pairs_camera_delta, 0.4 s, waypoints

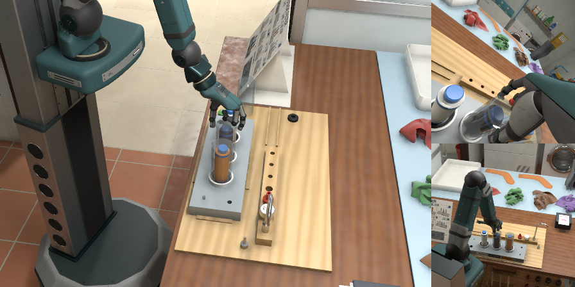R 30 -53 1450, -2 75 66, 91 29 -29, 38, tips 4 11 125, 27 84 126, 6 44 70. Base. Camera 1096, 3 -75 -66

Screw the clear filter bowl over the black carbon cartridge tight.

position x=+0 y=+0 z=+0 rotation rx=-0.2 ry=-0.4 rz=+0.0 grip=-30 thumb thumb_x=-3 thumb_y=+24 thumb_z=+0 index index_x=+4 index_y=-24 index_z=-2 middle middle_x=+0 middle_y=+0 middle_z=+0 | base forward=+0 left=+0 turn_left=+0.1
